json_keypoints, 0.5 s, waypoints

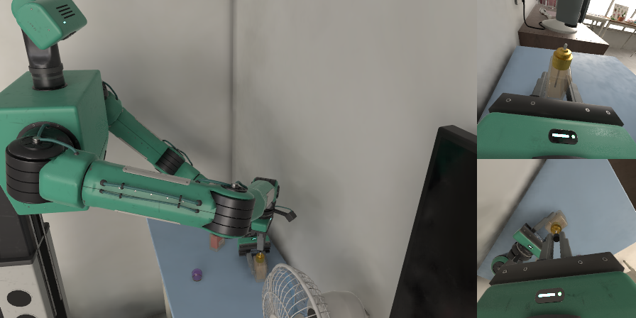R 606 -10 141, -1 1 -100, -43 -90 0, 13. L 604 -8 34, 4 -96 -27, -100 -4 0, 36. Base. Camera 375 -1012 975, 13 88 -46, 99 -14 1
{"right": {"points": [606.7, -11.1, 260.8, 612.6, 4.9, 140.9, 598.5, -24.9, 140.7]}, "left": {"points": [599.3, 107.1, 65.7, 576.4, -9.7, 33.7, 632.2, -7.3, 33.7]}, "base": [0.0, 0.0, 0.000]}

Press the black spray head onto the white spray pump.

{"right": {"points": [606.5, -9.2, 249.8, 611.6, 4.7, 129.9, 599.5, -20.7, 129.8]}, "left": {"points": [599.2, 106.5, 65.0, 581.0, -9.9, 32.7, 626.9, -8.0, 32.5]}, "base": [0.0, 0.2, 0.000]}
